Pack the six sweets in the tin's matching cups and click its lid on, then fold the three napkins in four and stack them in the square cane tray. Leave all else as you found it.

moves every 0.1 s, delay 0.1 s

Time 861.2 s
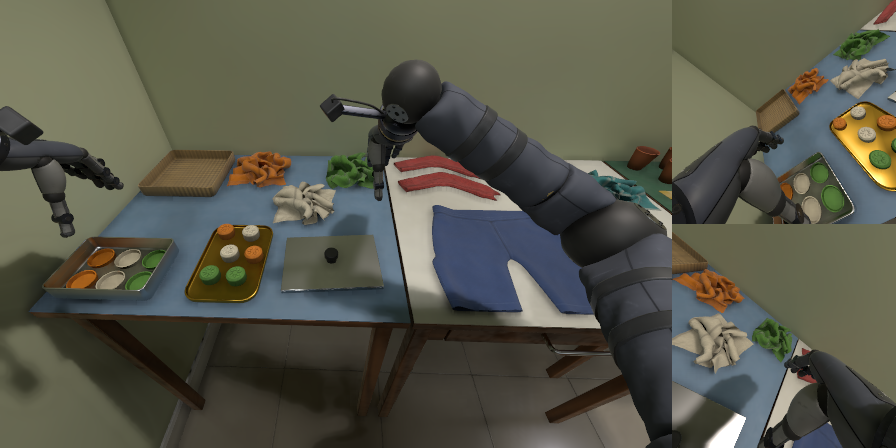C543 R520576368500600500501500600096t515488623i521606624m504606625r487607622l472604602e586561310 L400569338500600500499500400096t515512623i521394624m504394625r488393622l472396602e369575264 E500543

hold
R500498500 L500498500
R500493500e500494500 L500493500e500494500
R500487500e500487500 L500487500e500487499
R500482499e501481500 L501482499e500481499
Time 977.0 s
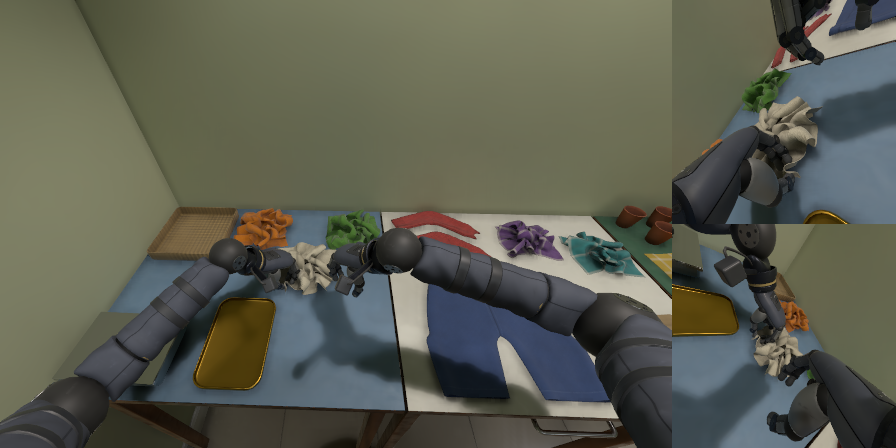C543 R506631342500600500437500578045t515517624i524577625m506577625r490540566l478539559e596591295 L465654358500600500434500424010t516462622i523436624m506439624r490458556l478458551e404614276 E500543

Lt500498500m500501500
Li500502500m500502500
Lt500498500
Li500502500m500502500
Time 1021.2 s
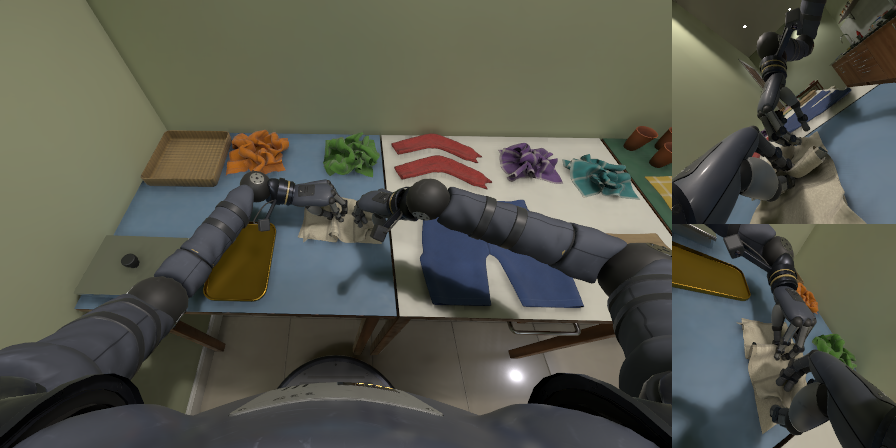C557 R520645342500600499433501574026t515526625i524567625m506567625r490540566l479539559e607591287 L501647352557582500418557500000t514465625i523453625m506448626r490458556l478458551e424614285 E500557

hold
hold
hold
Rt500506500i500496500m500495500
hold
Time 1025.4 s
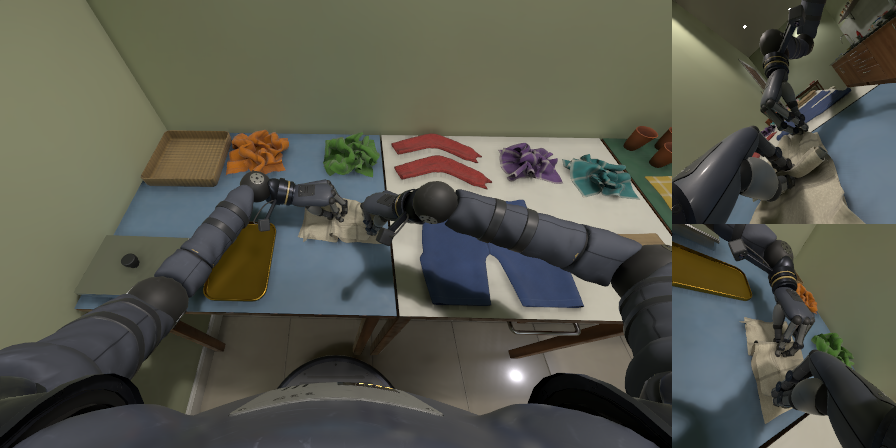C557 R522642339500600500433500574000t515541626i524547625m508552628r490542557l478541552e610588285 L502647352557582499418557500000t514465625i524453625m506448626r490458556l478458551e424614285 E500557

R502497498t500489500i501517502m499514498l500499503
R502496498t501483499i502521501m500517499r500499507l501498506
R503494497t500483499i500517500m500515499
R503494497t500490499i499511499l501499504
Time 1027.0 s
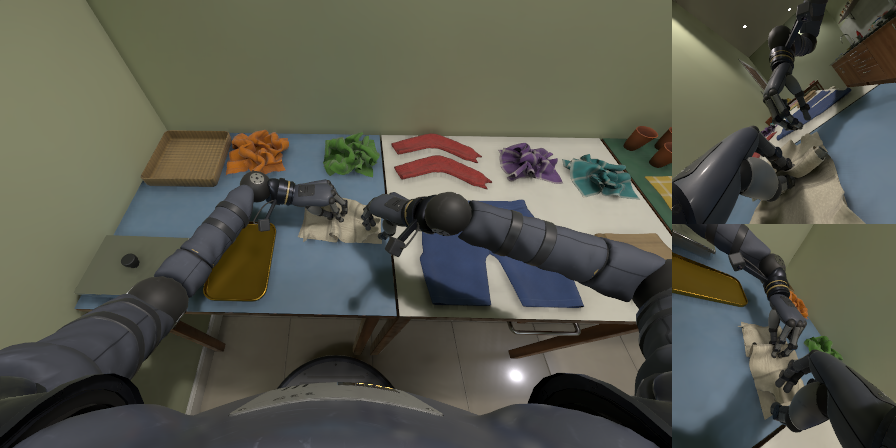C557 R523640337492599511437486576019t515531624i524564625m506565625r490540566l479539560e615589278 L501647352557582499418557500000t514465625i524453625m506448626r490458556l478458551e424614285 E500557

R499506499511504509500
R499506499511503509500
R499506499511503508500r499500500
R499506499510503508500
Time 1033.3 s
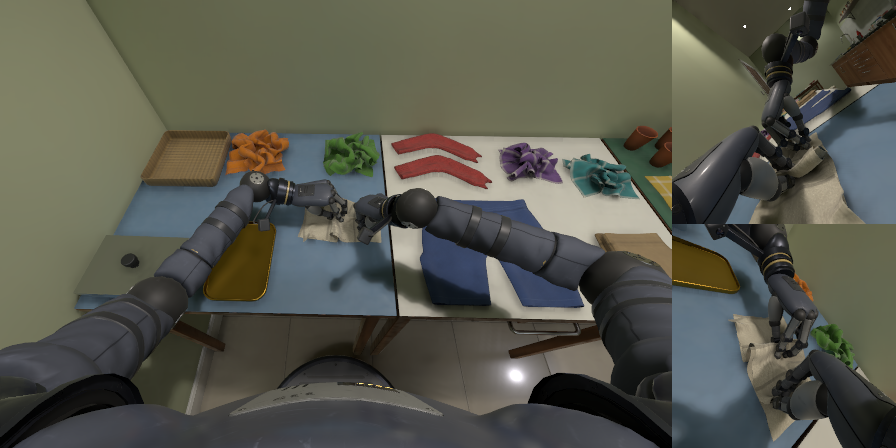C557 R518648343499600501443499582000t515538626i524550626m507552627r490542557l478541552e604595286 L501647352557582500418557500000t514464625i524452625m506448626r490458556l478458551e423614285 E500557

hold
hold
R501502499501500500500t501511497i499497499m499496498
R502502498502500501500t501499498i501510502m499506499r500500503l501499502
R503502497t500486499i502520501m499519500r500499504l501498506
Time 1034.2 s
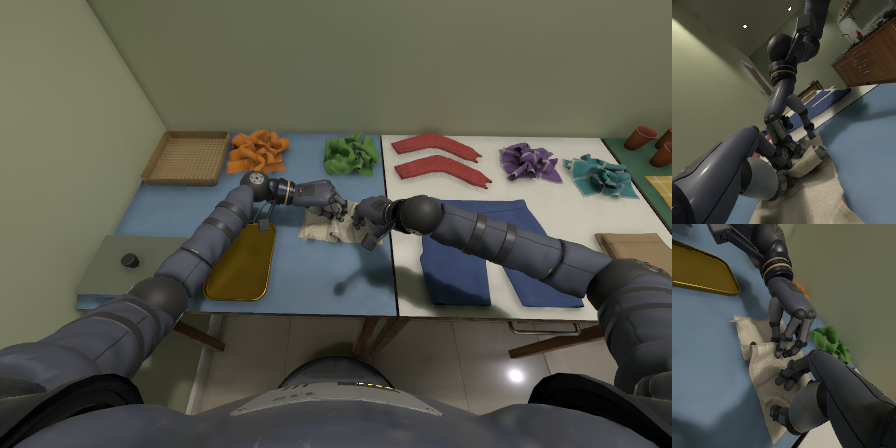C557 R519648342497600504443495582035t515522624i525572627m506572626r490540564l478539557e606596283 L501647352557582499418557500000t514464625i524452625m506448626r490458556l478458551e424614285 E500557

R504501496t500491499i499501499
R503501496t500495500i500499500l500500502
R502501496t500504501m500498500l500500501
R502501496t500512500i500498499m500496499r500501498l500500498
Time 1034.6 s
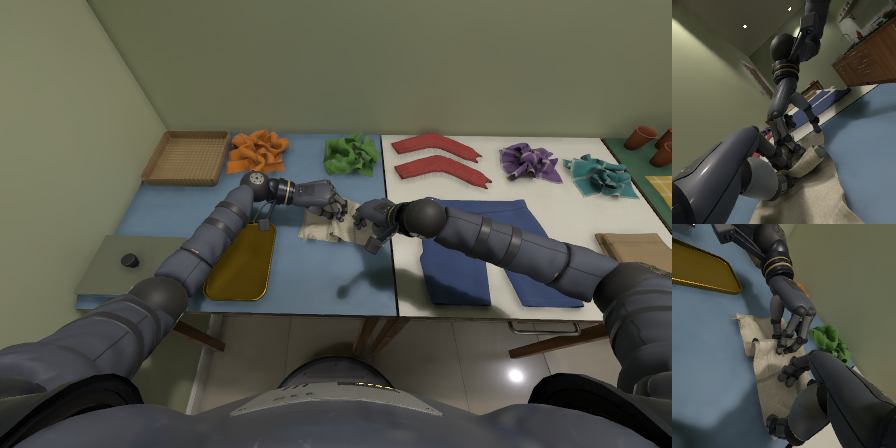C557 R520649340497600504443495582047t515513623i523575625m506575625r490540566l478539559e607595282 L501647352557582499418557500000t514464625i524452625m506448626r490458556l478458551e423614285 E500557

R503501497i500498500r500500497l501500497
R503501498
R501501498t500504500i500498500m500499500r500500497l501501497
R500500499t500501500i500499500r500500497
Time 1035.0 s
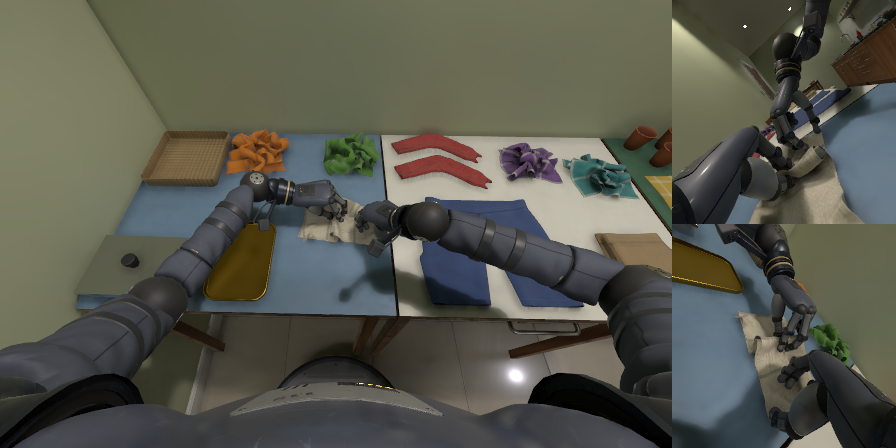C557 R521649339497600504443495582033t515524623i523573625m506571624r490540563l479539557e608595281 L501647352557582500418557500000t514464625i524452625m506448626r490458556l478458551e423614285 E500557

Rt500500501
Rt500494501i500502500m500504501r500501504l500499504
Rt500493501
Rt500492501
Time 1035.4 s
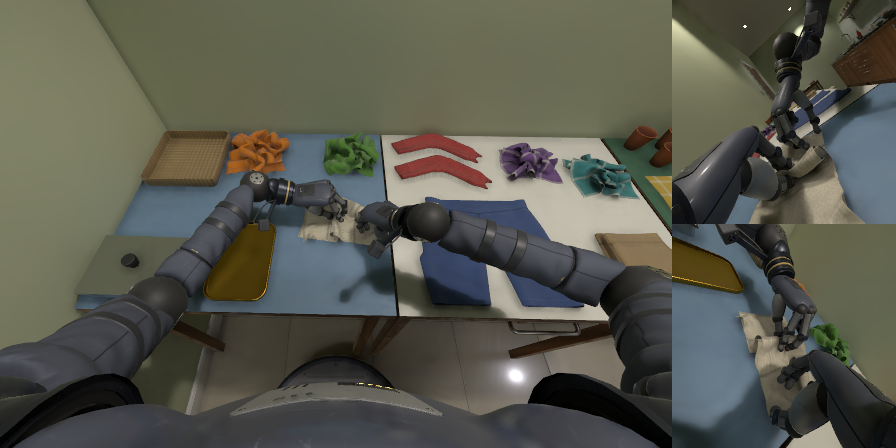C557 R521648338497600504443495582035t515523624i523573625m506572625r491540563l479539557e609595281 L501647352557582499418557500000t514464625i524452625m506448626r490458556l478458551e424614285 E500557

R500499500t500494501r499500502
R501497500t500495501l500500501e502496502
R501493499e503494502
R501489498t500501500
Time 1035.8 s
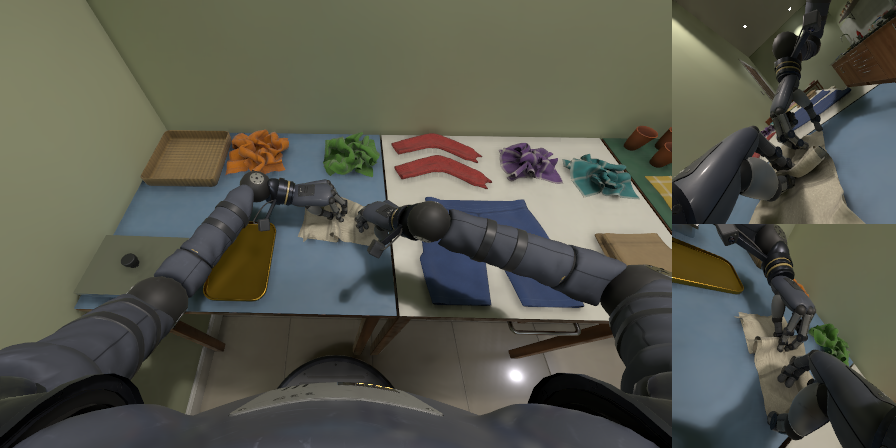C557 R521647338497600504443495582043t515516625i523574625m506574625r490540566l479539559e609594281 L501647352557582499418557500000t514464625i524452625m506448626r490458556l478458551e424614285 E500557

R503487496500499500500t500503499
R505486494500498500500
R506487492500497500500
R506488491500497500500
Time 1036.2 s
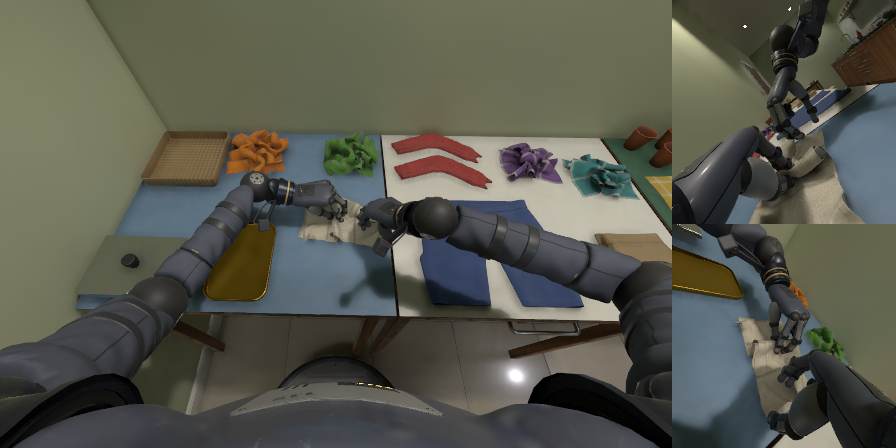C557 R523642336497600504441495581041t515519624i523574625m506574625r490540566l479539560e612591280 L501647352557582499418557500000t514464625i524452625m506448626r490458556l478458551e424614285 E500557

R506488491500497500500
R506488492500497500500
R505490492500497500500
R504492494
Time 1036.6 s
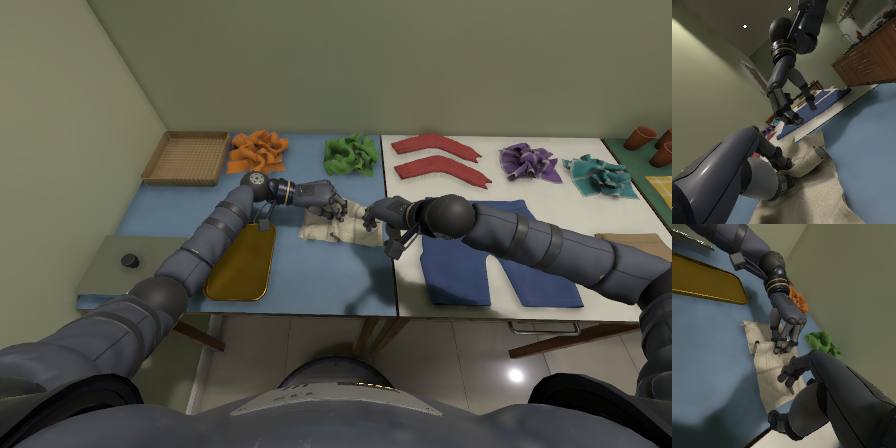C557 R525637332497600504438495578040t515519624i523574625m506574625r490540566l479539560e616587278 L501647352557582499418557500000t514464625i524452625m506448626r490458556l478458551e424614285 E500557

R502494496500499500500
R501497498
hold
hold
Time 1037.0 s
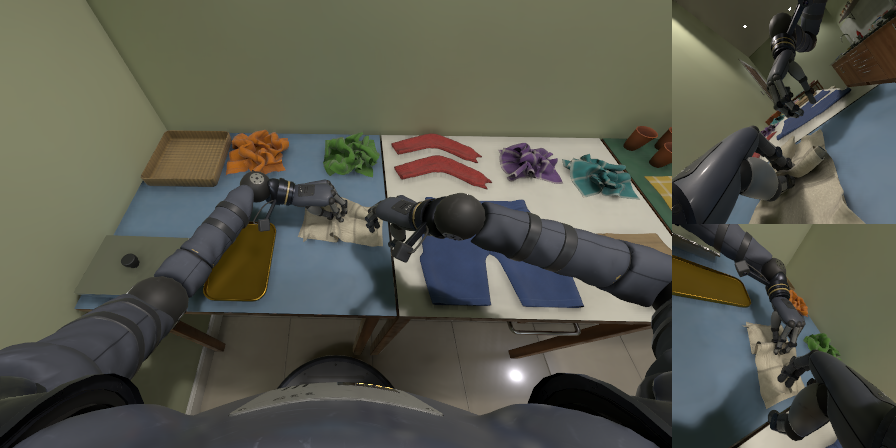C557 R526635331497600504436495577040t515519624i523574625m506574625r490540566l479539560e617586277 L501647352557582499418557500000t514464625i524452625m506448626r490458556l478458551e424614285 E500557

R501499500 L500498500t503483494
R502498500 L500496500500500501500t503481494i498508497m500508496
R504498501499499500500 L501491500500500503500t503480494
R505497501 L501487500500500504500
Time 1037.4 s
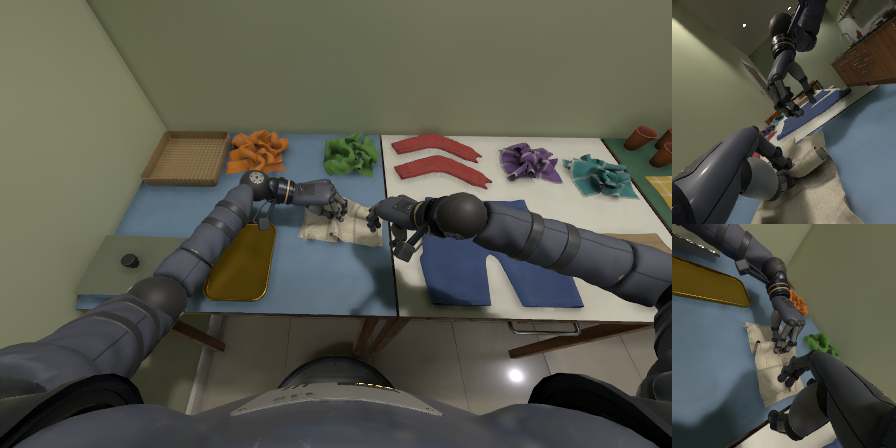C557 R527634331497600504436495577040t515519624i523574625m506574625r490540566l479539560e618585277 L501645352555583499417555500000t514464625i525453625m507448626r490458556l478458551e423613285 E500557

R507496501 L501484500500499505500
R508495500500499500500 L501482499500499506500i496507497
R508495500 L500481499500500506500m498509495
R507495501500499499500 L501482500500500506500
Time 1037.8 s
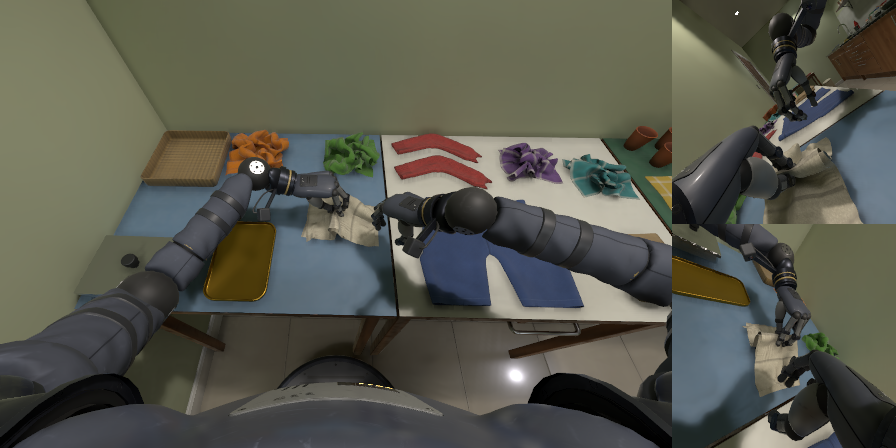C557 R531632331497600503435495576040t515519624i523574625m506574625r490540566l479539560e621582276 L501638352548588500412548499000t514464626i525453625m507448626r490458556l478458551e419611287 E500557

R507495502499499499500 L501482500500500506500t503480493e492490509
R508495501 L500481500500499506500e492489509
R508495501500499500500 L501482500500499506500e494490509
R507495501500498500500 L501482500500500505500
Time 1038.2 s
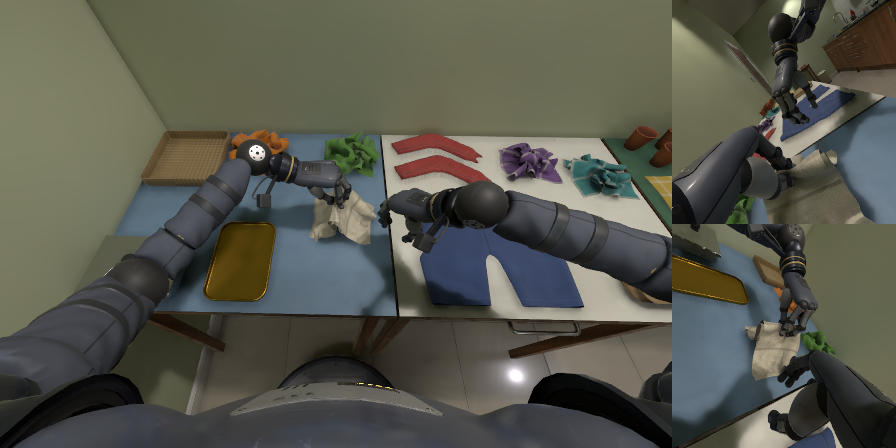C557 R534630332498600503434497575040t515519624i523574625m506574625r490540566l479539560e623579275 L502630352540592501408540498000t513464625i524452625m505448626r490458556l478458551e416606291 E500557

R507495501499499499500 L501482500500500506500
R508495501 L500482500500499507500
R508496500500499500500 L499482501500499507500
R508496500500498500500 L498482501499499507500
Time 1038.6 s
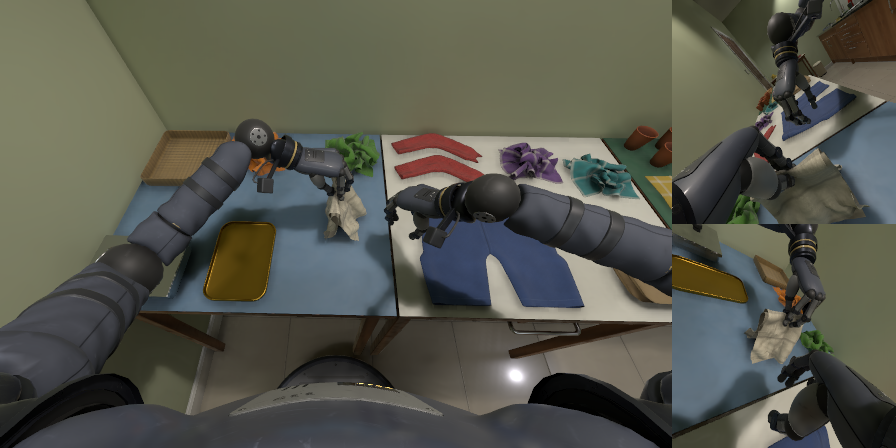C557 R537627332498600502433497574040t515519624i523574625m506574625r490540566l479539560e625576273 L501622352530595501405530497000t513464625i524452625m505448626r490458556l478458551e415601295 E500557

R508495501 L496483502499495505500
R507495502 L492484503500491502500
R507495501499499499500 L489486504500490500500
R507495501 L487488504500490500500
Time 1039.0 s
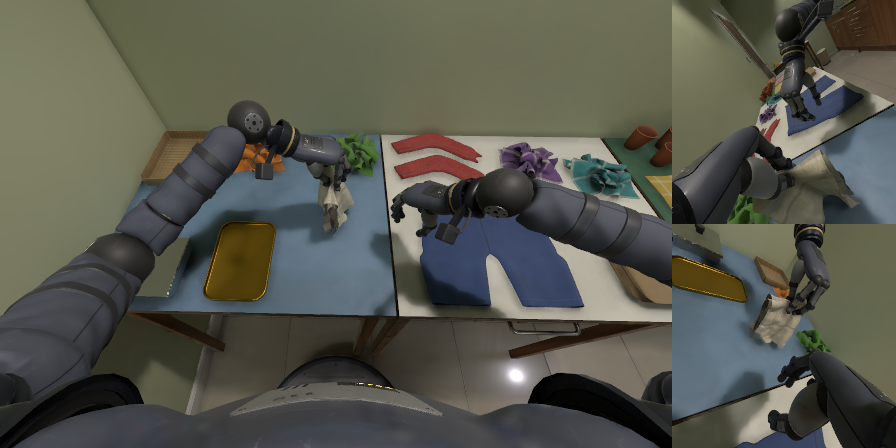C557 R541625332499600501431499573040t515519624i523574625m506574625r490540566l479539560e626574272 L498615354526597503404526486000t513464625i524453625m505448626r490458556l478458551e412598296 E500557

R508495501 L486490505500490500500
R508495501500499500500 L486491505500489500500
R507495501 L486492505500489500500
R507495501499499499500 L486492505500489500500
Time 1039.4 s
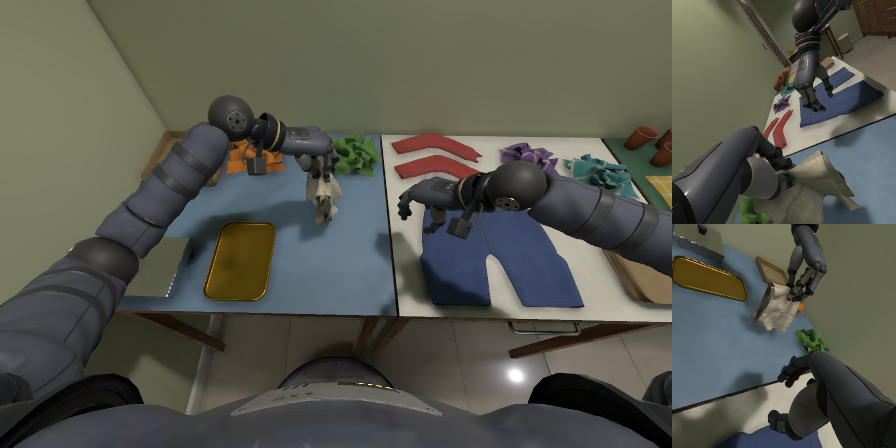C557 R544623333499600501431499572040t515519624i523574625m506574625r490540566l479539560e628571270 L492611356525597507408526471000t513464625i524453625m505448626r490458556l478458551e406597294 E500557

R506496500 L488493504500491500500
R505497500500499500500 L491495503500493500500
R504498500 L494496503500495500500
L497498502500497500500
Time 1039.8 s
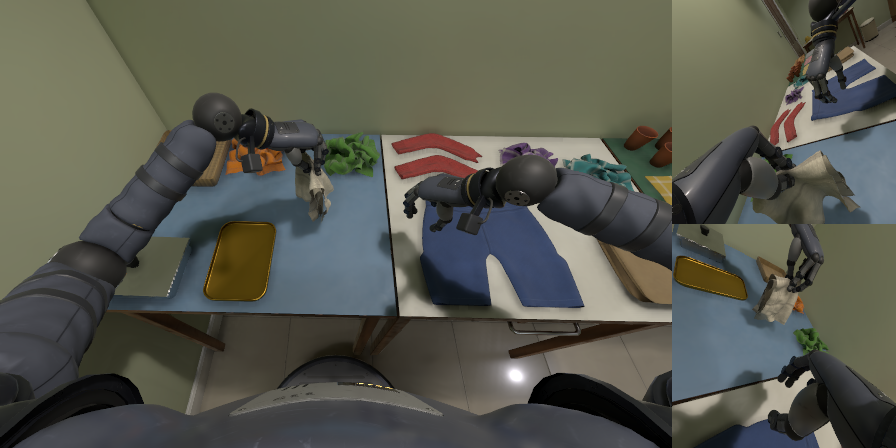C557 R547622333500600500430500571040t515519624i523574625m506574625r490540566l479539560e629570269 L487608358524597510412526460000t513464625i524453625m505448626r490458556l478458551e403597292 E500557

L499499501
R500500500
hold
hold
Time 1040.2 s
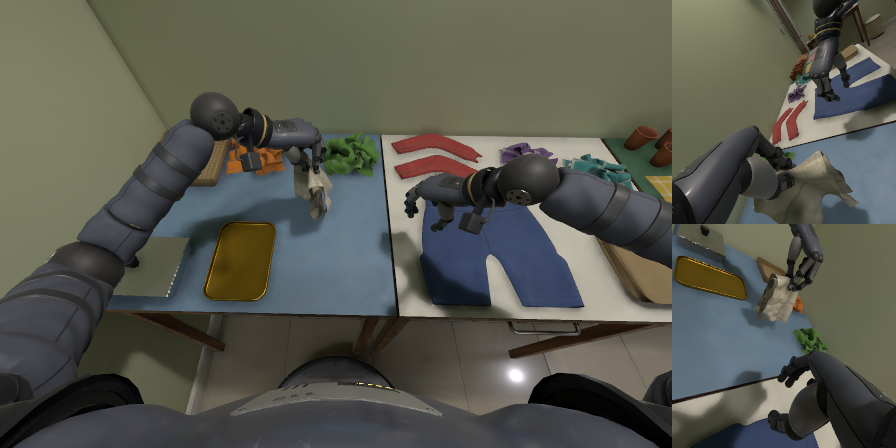C557 R547622333500600500430500571040t515519624i523574625m506574625r490540566l479539560e629570269 L487608358524597510412526459000t513464625i524453625m505448626r490458556l478458551e403597292 E500557

hold
hold
hold
hold
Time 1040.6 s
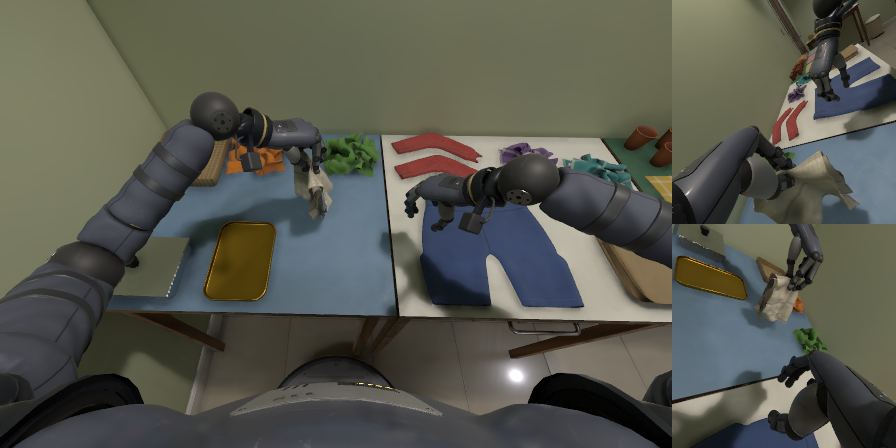C557 R547622333500600500430500571040t515519624i523574625m506574625r490540566l479539560e629570269 L487608358524597510412526460000t513464625i524453625m505448626r490458556l478458551e403597292 E500557

hold
hold
hold
L497500500501499500500
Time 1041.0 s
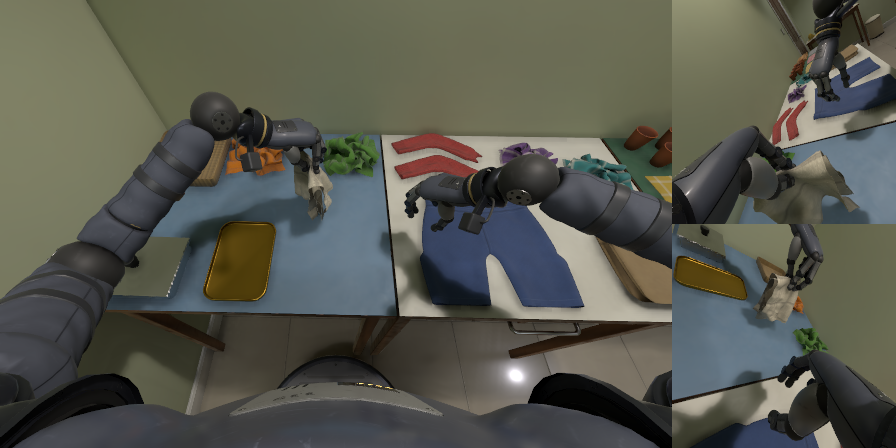C557 R547622333500600500430500571040t515519624i523574625m506574625r490540566l479539560e629570269 L487608358524597510412526460000t513464625i524453625m505448626r490458556l478458551e403597292 E500557

L494499502501498499500
L490499504501496499500
L486499505501495499500
L481499507502494498500
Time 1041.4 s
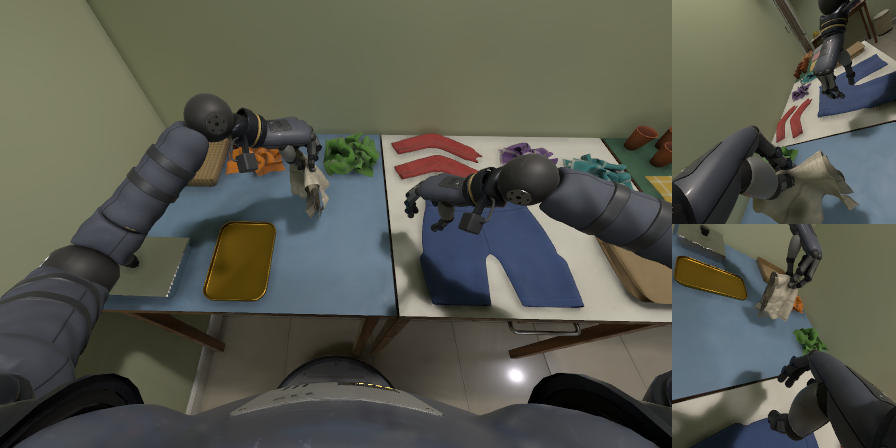C557 R547622333500600500430500571040t515519624i523574625m506574625r490540566l479539560e629570269 L483608360524596513415528455000t513464625i524453625m505448626r490458556l478458551e401597290 E500557

L477499509503492497500
L474499510503491497500
L472499511504490497500
L472498512504490497500
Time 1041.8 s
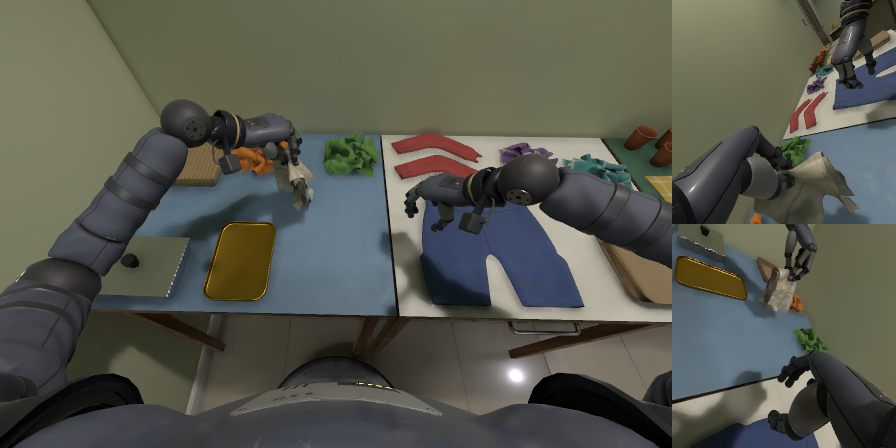C557 R547622333500600500430500571040t515519624i523574625m506574625r490540566l479539560e629570269 L472607365526594522423534446000t513464625i524453625m505448626r490458556l478458551e395598284 E500557

L472499511503490497500
L471499511503490497500
L471498511504489497500
L472499512504489497500
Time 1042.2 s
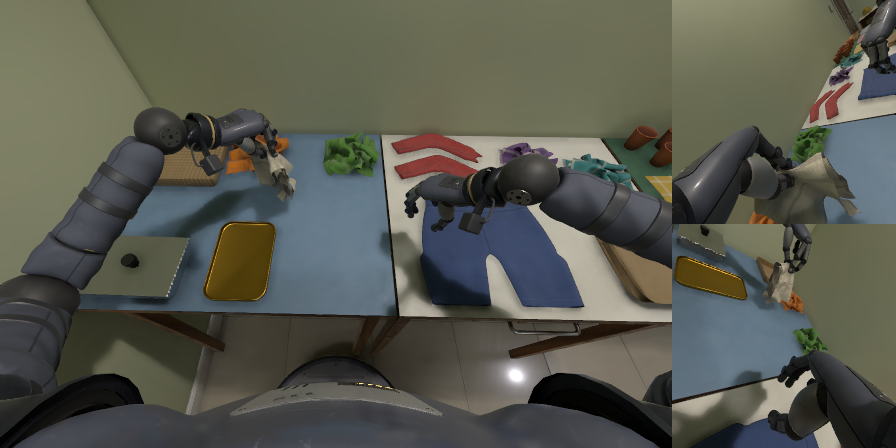C557 R547622333500600500430500571040t515519624i523574625m506574625r490540566l479539560e629570269 L459606370527591531434540436000t513464625i524453625m505448626r490458556l478458551e390598278 E500557

L473499512503490497500
L472498512503490497500
L472499511504490497500
L471499511504490497500
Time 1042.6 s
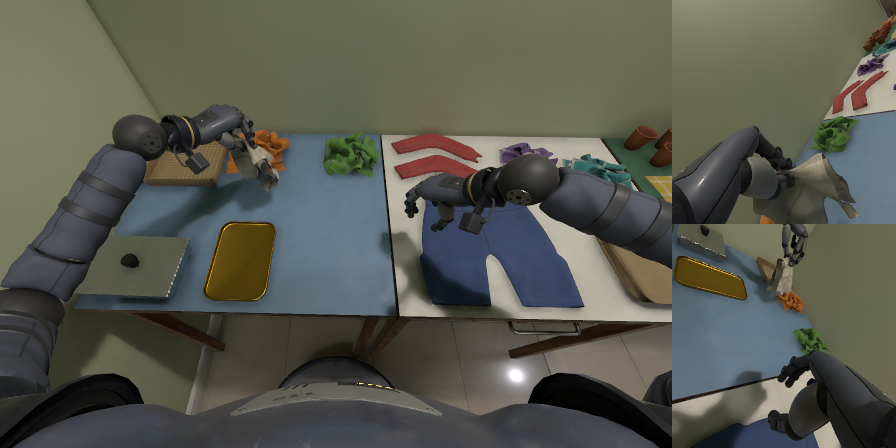C557 R547622333500600500430500571040t515519624i523574625m506574625r490540566l479539560e629570269 L446606376526588540447547429000t513464625i524453625m505448626r490458556l478458551e387598273 E500557

L471499511503489497500
L473498512504489497500
L473499512504489497500
L473500512504489497500
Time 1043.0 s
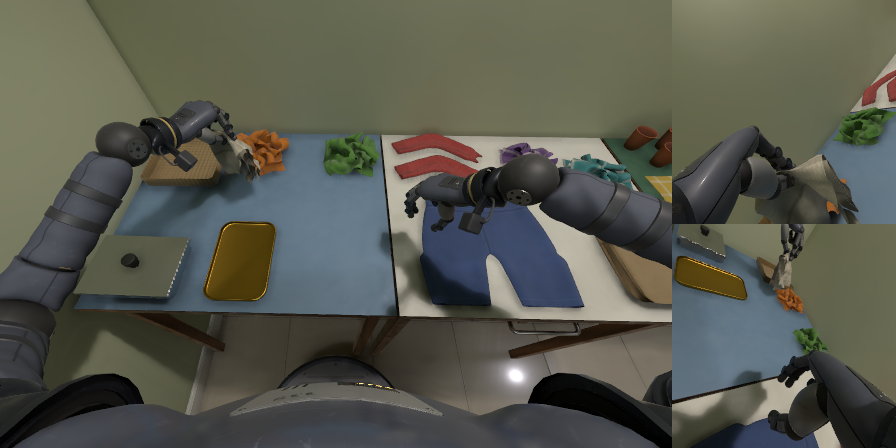C557 R547622333500600500430500571040t515519624i523574625m506574625r490540566l479539560e629570269 L434605382523585548462553425000t513464625i524453625m505448626r490457556l478458551e385599269 E500557

L475500513504489497500
L475500514503491498500
L474501515503493499500
L474501517503494500500
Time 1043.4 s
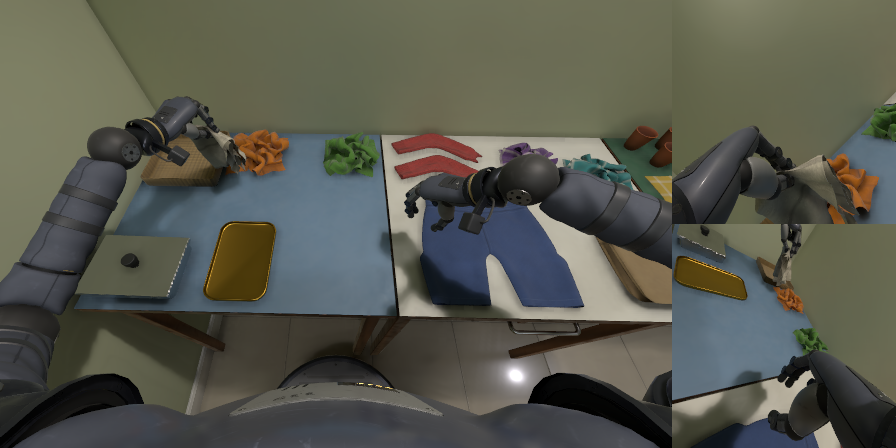C557 R547622333500600500430500571040t515519624i523574625m506574625r490540566l479539560e629570269 L422605388518581556474559423000t513464625i524453625m505448626r490457556l478458551e386600269 E500557

L476502518503494500500
L477502519503494499500
L477502519503494499500
L477502519503493500500
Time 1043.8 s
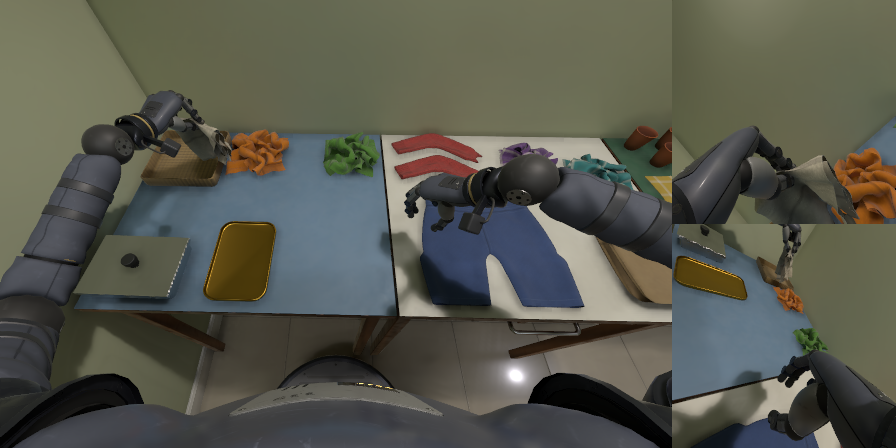C557 R547622333500600500430500571040t515519624i523574625m506574625r490540566l479539560e629570269 L411606397514578560482562424000t513464625i524453625m505448626r490457556l478458551e388599273 E500557

L477502519504493500500
L476502519504494500500
L476503518503494500500
L477502519503493500500
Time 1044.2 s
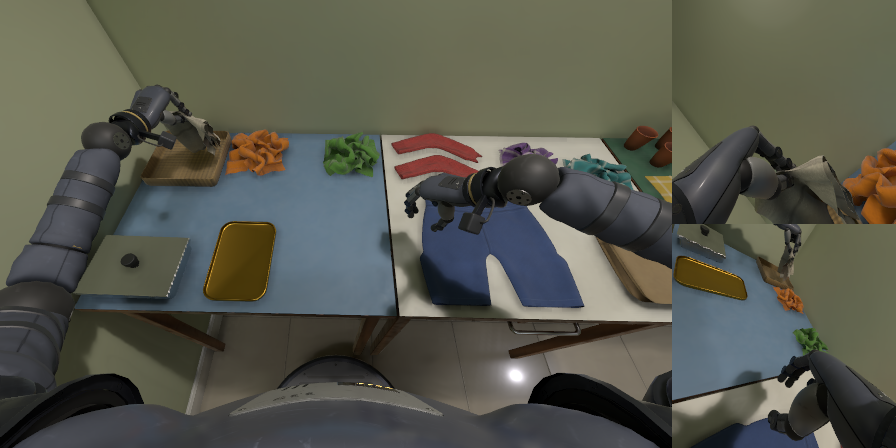C557 R547622333500600500430500571040t515519624i523574625m506574625r490540566l479539560e629570269 L400607406508575565489566426000t513464625i524453625m505448626r490457556l478458551e390598278 E500557

L477503519503493499500
L477503519503493499500
L478503518503494500500
L483505515503495500500
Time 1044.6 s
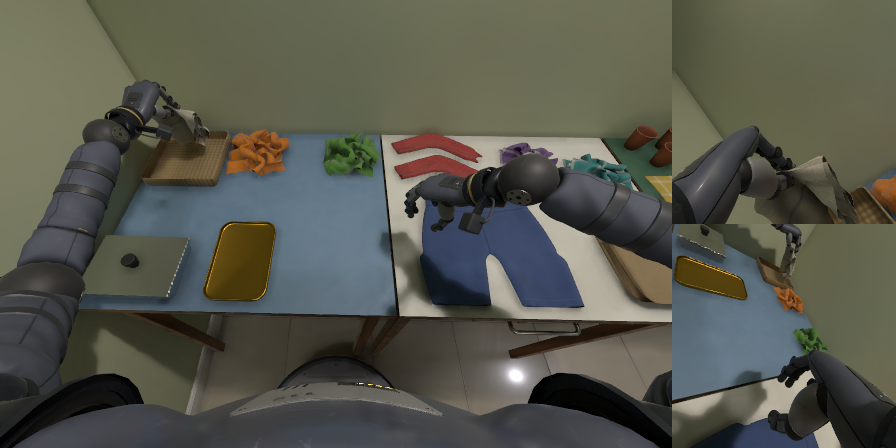C557 R547622333500600500430500571040t515519624i523574625m506574625r490540566l479539560e629570269 L390608414503572569497569428000t513464625i524453625m505448626r490457556l478458551e393595285 E500557

L488508511502497500500
L494512507
L497511504501499500500
L500510502
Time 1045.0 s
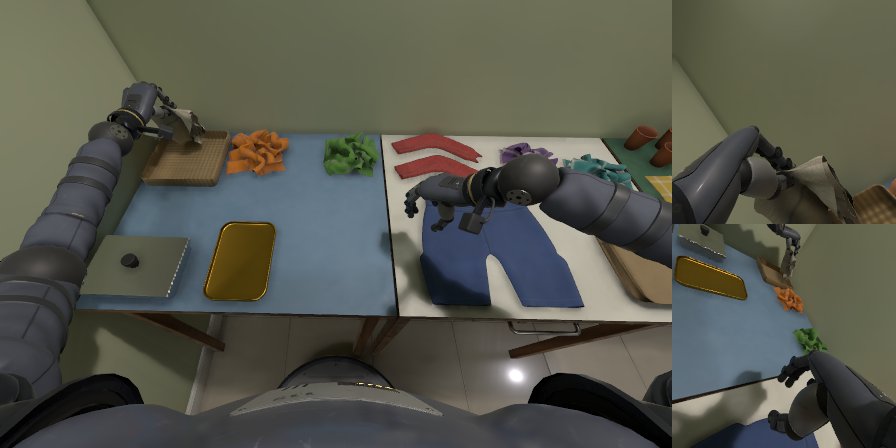C557 R547622333500600500430500571040t515519624i523574625m506574625r490540566l479539560e629570269 L387613418501571571500571429000t513464625i524453625m505448626r490457556l478458551e394593288 E500557

L500507501
hold
L500501500
hold
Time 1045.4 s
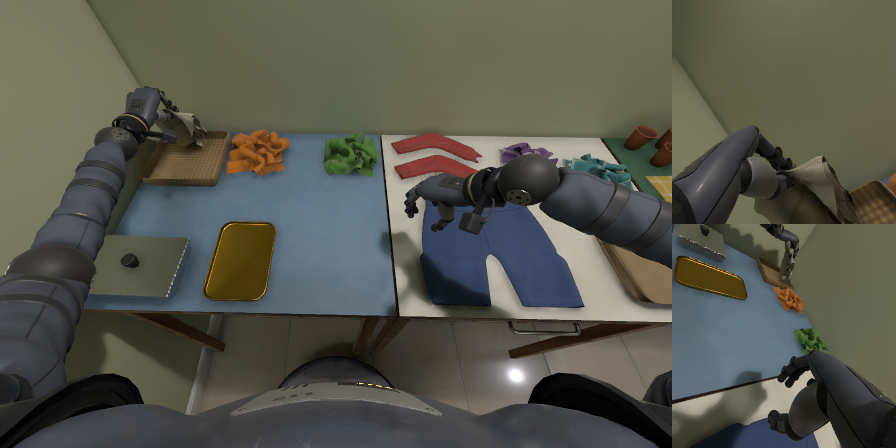C557 R547622333500600500430500571040t515519624i523574625m506574625r490540566l479539560e629570269 L387615418500571571500571429000t513464625i524453625m505448626r490457556l478458551e396594289 E500557

hold
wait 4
R500499500e500499502 L500499500e495499499
Re501502502 Le493501499
Re501506501 Le494505499
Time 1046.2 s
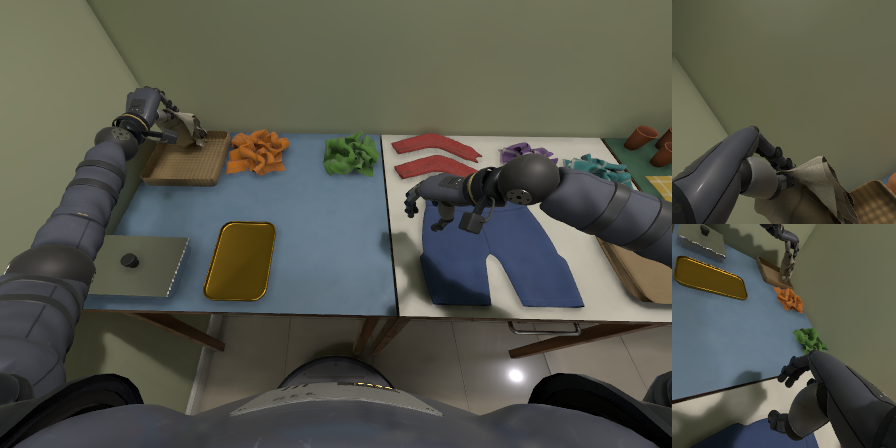C557 R547621333500600500430500571040t515519624i523574625m506574625r490540566l479539560e629569269 L387614418500571571500571429000t513464625i524453625m505448626r490457556l478458551e394593289 E500557

Re501509501 Le495509499
Re501511502 Le497513499
Re501512502 Le498516500
R500499500e500513502 Le499518500
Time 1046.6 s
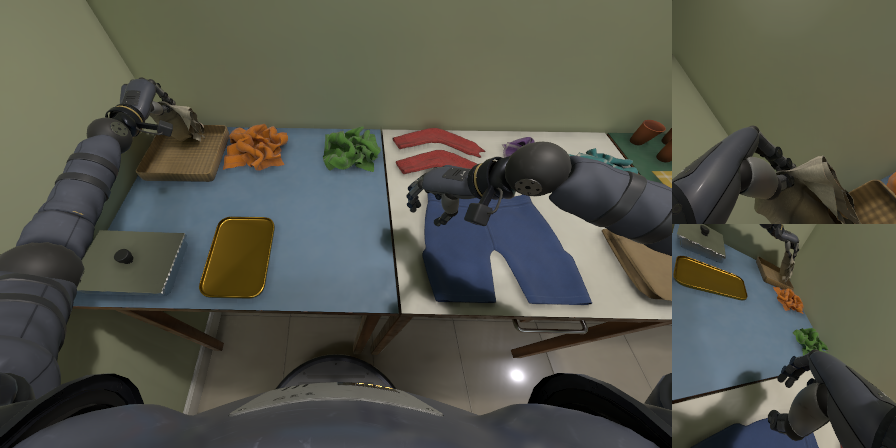C557 R547614333500600500430500571040t515519624i523574625m506574625r490540566l479539560e629567270 L387607418501571571500571429000t513464625i524453625m505448626r490457556l478458551e393592288 E500557

Re500514503 Le499518501
Re500514503 Le499517501
Re500513503 Le499516501
Re500513503 Le499515502
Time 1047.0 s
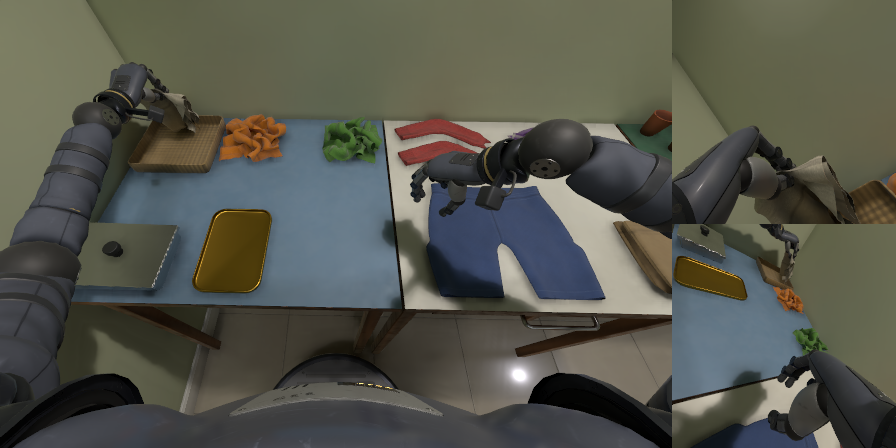C557 R547605333500600500430500571040t515519624i523574625m506574625r490540566l479539560e630564271 L387599418501571571500571429000t513464625i524453625m505448626r490457556l478458551e392591289 E500557

R500500500e500512503 Le499513502
Re500510503 Le499511502
R500500500e500508502 Le499509501
Re499506502 L500501499
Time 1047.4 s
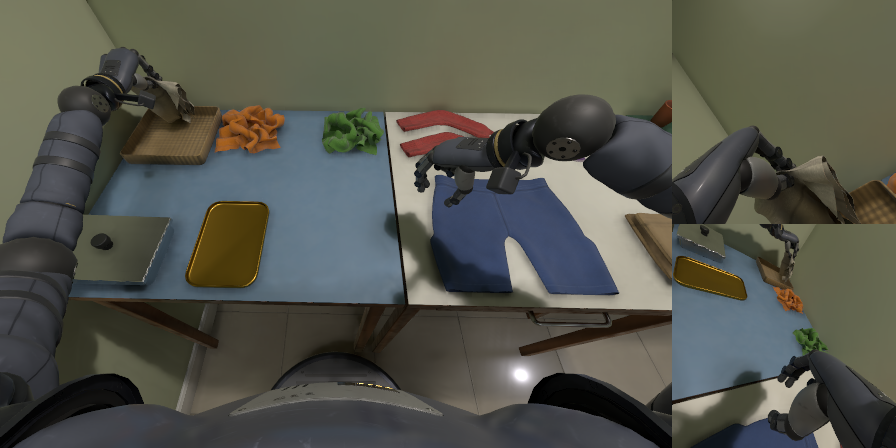C557 R547598333500600500430500571040t515519624i523574625m506574625r490540566l479539560e630562272 L387591418500571571500571429000t513464625i524453625m505448626r490457556l478458551e392589290 E500557

R500501500
L500500500
hold
hold
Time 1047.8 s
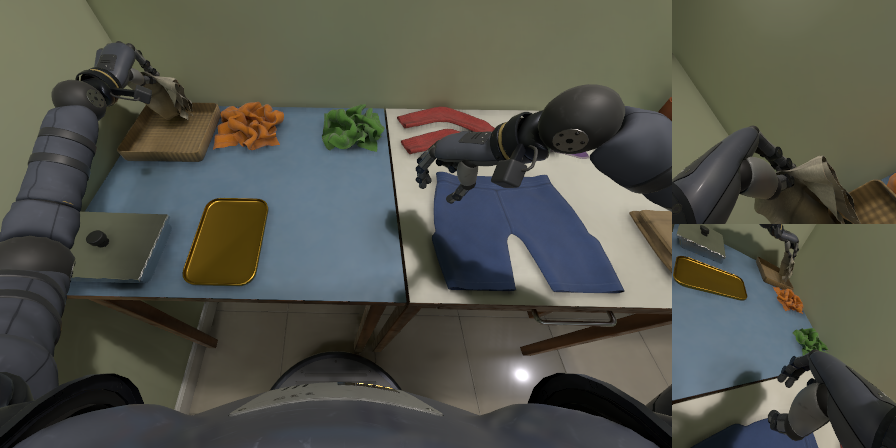C557 R547597333500600500430500571040t515519624i523574625m506574625r490540566l479539560e630561272 L386590418501571571500571429000t513464625i524453625m505448626r490457556l478458551e392588290 E500557

hold
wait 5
L500501501
L501503503
L501505507
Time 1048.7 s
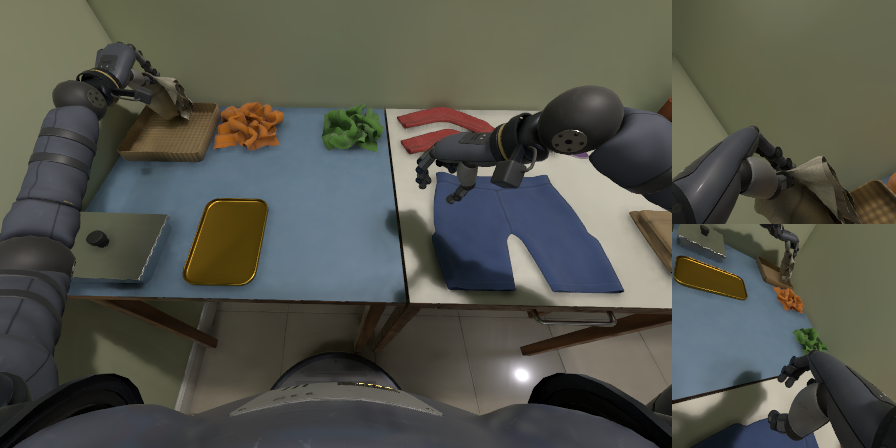C557 R547597333500600500430500571040t515519624i523574625m506574625r490540566l479539560e630561272 L387590419500571571500571429000t513464625i524453625m505448626r490457556l478458551e392588290 E500557

L501507510
L501509512
L501510512
L501514508
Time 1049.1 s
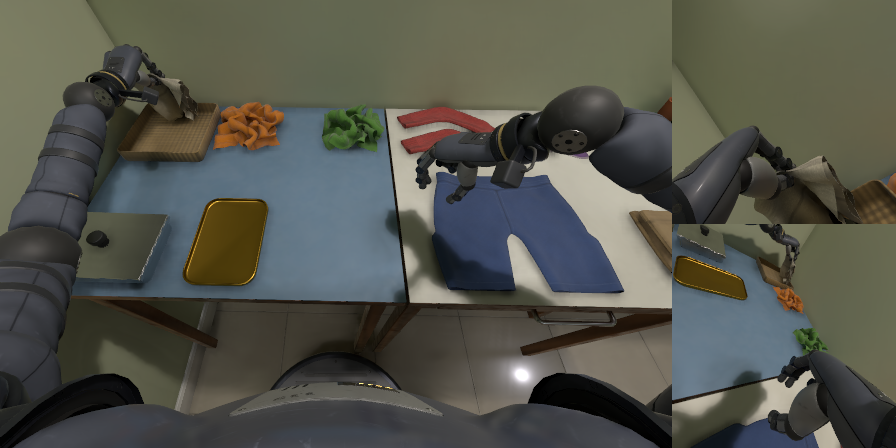C557 R547597333500600500430500571040t515519624i523574625m506574625r490540566l479539560e630561272 L387594423501571571500571429000t513464625i524453625m505448626r490457556l478458551e395586295 E500557

L500515502
L500514494499500500500
L500510488
L500506484499500500500
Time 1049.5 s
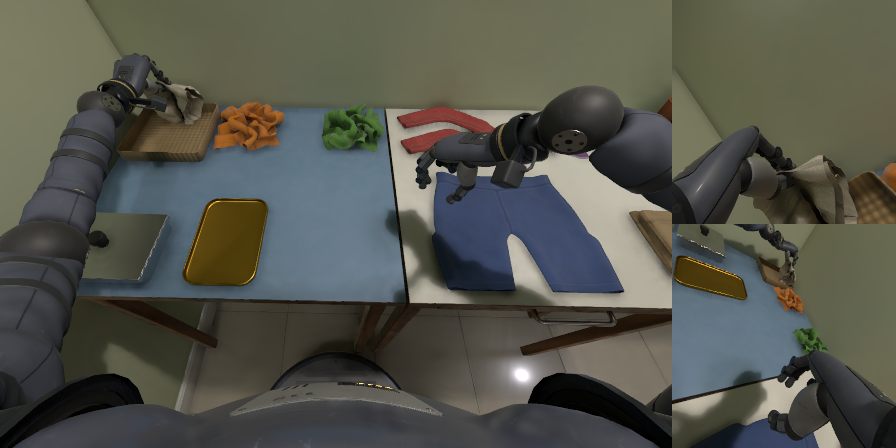C557 R547597333500600500430500571040t515519624i523574625m506574625r490540566l479539560e630561272 L387600423501571570500570429000t513464625i524453625m505448626r490457556l478458551e395588293 E500557

L500505483498500500500
L500504483498500500500
L500505483498500500500
L499505483496500500500
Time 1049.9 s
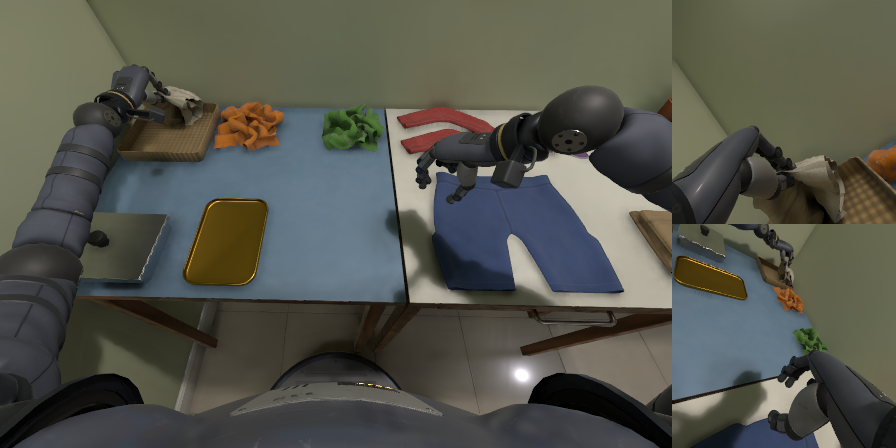C557 R547597333500600500430500571040t515519624i523574625m506574625r490540566l479539560e630561272 L387602415500573568500568427000t513464625i524453625m505448626r490457556l478458551e392593285 E500557

L500506484495500500500
L500507485494500500500
L500508486493500500500
L500507488494500500500
